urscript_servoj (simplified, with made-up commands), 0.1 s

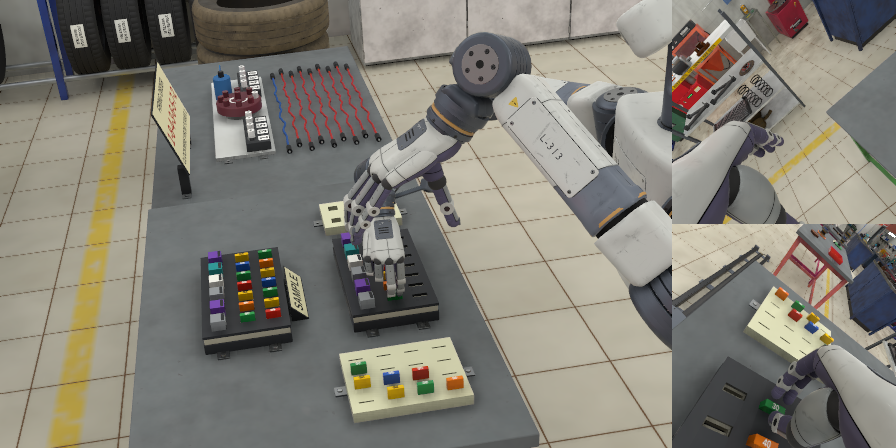R joints 79 60 -96 96 119 -57 -70, 494 -234 921, 0 1 -100, -4 100 1, 13, tips 14 33 124, 23 60 126, 5 62 125, -10 43 56, -22 41 51. L joints 129 58 -82 96 92 -100 39, 501 303 1366, 0 0 -100, -100 0 0, 96, tips 15 12 123, 21 -106 124, 4 -106 125, -13 -107 122, -28 -104 102. Torso joints 734. Base. Camera 563 1287 1922, 2 -87 -49, -100 2 -8
right: servoj([1.3792, 1.0502, -1.6693, 1.6752, 2.0813, -1.0005, -1.2286])
right: rq_move(221)
right: set_thumb([0.014, 0.033, 0.124])
right: set_index([0.023, 0.060, 0.126])
right: set_middle([0.005, 0.062, 0.125])
right: set_ring([-0.010, 0.043, 0.056])
right: set_little([-0.022, 0.041, 0.051])
left: servoj([2.2544, 1.0037, -1.4323, 1.6788, 1.6100, -1.7385, 0.6804])
left: rq_move(0)
left: set_thumb([0.015, 0.012, 0.123])
left: set_index([0.021, -0.106, 0.124])
left: set_middle([0.004, -0.106, 0.125])
left: set_ring([-0.013, -0.107, 0.122])
left: set_little([-0.028, -0.104, 0.102])
set_torso([0.734])
set_base([0.000, 0.000, 0.0000])

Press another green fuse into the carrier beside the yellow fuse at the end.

right: servoj([1.4117, 1.0396, -1.6520, 1.6870, 2.0795, -1.0296, -1.1817])
right: rq_move(218)
right: set_index([0.023, 0.062, 0.126])
right: set_middle([0.006, 0.061, 0.125])
right: set_ring([-0.010, 0.040, 0.060])
right: set_little([-0.022, 0.039, 0.056])
left: servoj([2.2529, 1.0036, -1.4331, 1.6780, 1.6091, -1.7368, 0.6797])
